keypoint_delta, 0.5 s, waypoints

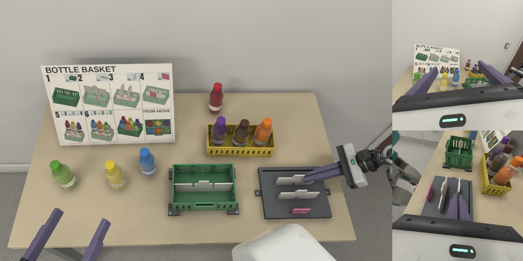R 389 935 394, -76 65 -2, -2 0 100, 3. L -244 707 189, 30 7 95, 91 -33 -26, 128. Base. Camera 1812, 2 85 52, 100 -3 0

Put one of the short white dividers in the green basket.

R490429488499500534505500525 L499500499 B500500500
